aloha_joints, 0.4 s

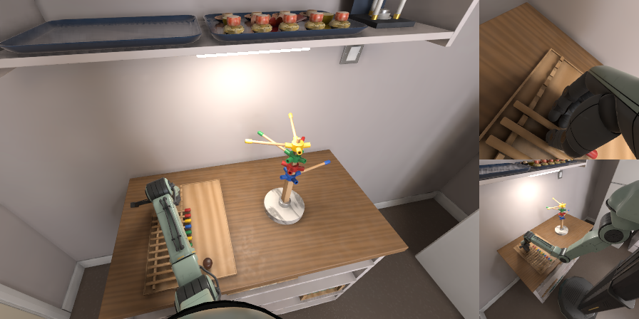R joints -17 24 86 -8 -83 16, 675 182 29, -15 0 -99, 99 1 -15, 13, tips 20 40 149, 30 72 150, 8 72 150, -13 48 79. Torso joints 696. Base. Head -11 43. Camera 111 -16 821, 72 -14 -68, -19 -98 0
[-0.303, 0.419, 1.498, -0.131, -1.443, 0.277, 0.11, 0.020, 0.040, 0.149, 0.030, 0.072, 0.150, 0.008, 0.072, 0.150, -0.013, 0.048, 0.079, 0.696, 0.000, 0.000, 0.000, -0.191, 0.752]

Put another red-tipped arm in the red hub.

[-0.304, 0.418, 1.494, -0.132, -1.440, 0.278, 0.06, 0.020, 0.040, 0.149, 0.030, 0.067, 0.150, 0.008, 0.066, 0.150, -0.013, 0.049, 0.079, 0.695, 0.000, 0.000, 0.000, -0.191, 0.752]
